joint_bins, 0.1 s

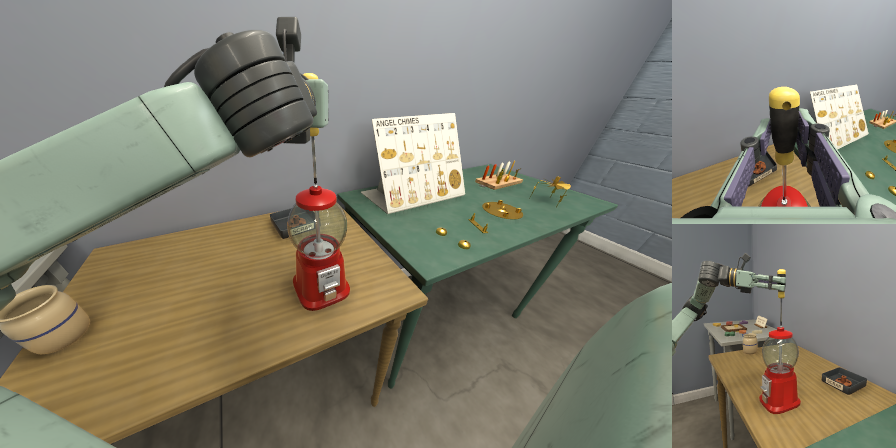R joints -45 112 41 125 114 67 -64, 632 -259 478, 79 -60 -11, -61 -80 0, 31. Torso joints 618. Base. Camera 230 -49 522, 70 -46 -55, -55 -83 0

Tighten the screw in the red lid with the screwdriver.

128 128 128 128 128 128 128 40 128 128 128 128
